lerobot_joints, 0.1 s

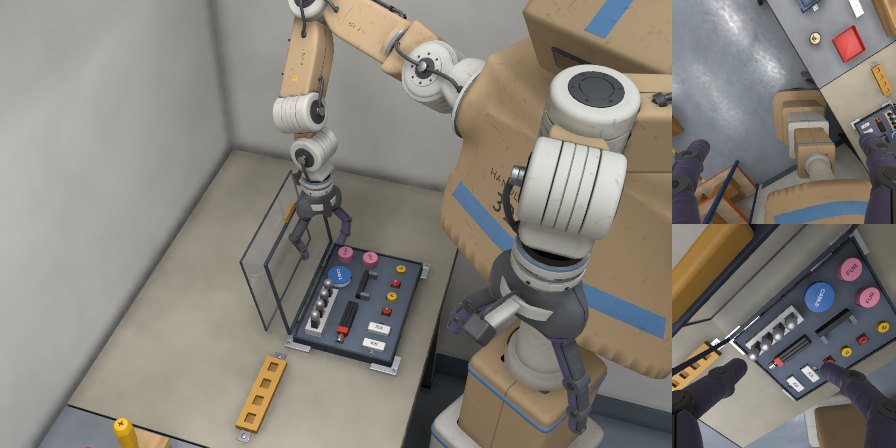R joints 42 98 -92 129 -41 -19 -58, 133 -447 193, 3 10 -99, -98 21 -1, 64, tips 0 -40 146, 0 40 146. L joints 160 -8 -147 70 -62 84 -118, 376 143 666, 2 0 -100, 0 -100 0, 126, tips 0 75 146, 0 -74 147. Torso joints 711. Base. Camera 766 337 1275, -46 -53 -71, -75 66 -1
{"right_j1.pos": 42.0, "right_j2.pos": 98.1, "right_j3.pos": -91.8, "right_j4.pos": 129.0, "right_j5.pos": -40.8, "right_j6.pos": -18.6, "right_j7.pos": -58.5, "right_grip.pos": 50, "right_thumb_x.pos": 0.0, "right_thumb_y.pos": -40.4, "right_thumb_z.pos": 145.6, "right_index_x.pos": 0.0, "right_index_y.pos": 39.8, "right_index_z.pos": 146.1, "left_j1.pos": 159.7, "left_j2.pos": -8.2, "left_j3.pos": -146.6, "left_j4.pos": 70.1, "left_j5.pos": -62.3, "left_j6.pos": 84.5, "left_j7.pos": -118.3, "left_grip.pos": 100, "left_thumb_x.pos": 0.0, "left_thumb_y.pos": 74.5, "left_thumb_z.pos": 146.0, "left_index_x.pos": 0.0, "left_index_y.pos": -74.1, "left_index_z.pos": 146.5, "t1.pos": 711.0, "forward.pos": 0.0, "left.pos": 0.0, "turn_left.pos": 0.0}

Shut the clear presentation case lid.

{"right_j1.pos": 47.5, "right_j2.pos": 106.3, "right_j3.pos": -85.0, "right_j4.pos": 127.0, "right_j5.pos": -52.0, "right_j6.pos": -0.8, "right_j7.pos": -79.7, "right_grip.pos": 51, "right_thumb_x.pos": 0.0, "right_thumb_y.pos": -40.4, "right_thumb_z.pos": 145.7, "right_index_x.pos": 0.0, "right_index_y.pos": 40.1, "right_index_z.pos": 146.1, "left_j1.pos": 159.5, "left_j2.pos": -8.1, "left_j3.pos": -146.5, "left_j4.pos": 70.1, "left_j5.pos": -62.3, "left_j6.pos": 84.1, "left_j7.pos": -118.3, "left_grip.pos": 100, "left_thumb_x.pos": 0.0, "left_thumb_y.pos": 74.5, "left_thumb_z.pos": 146.0, "left_index_x.pos": 0.0, "left_index_y.pos": -74.1, "left_index_z.pos": 146.5, "t1.pos": 712.0, "forward.pos": 0.0, "left.pos": 0.0, "turn_left.pos": 0.0}
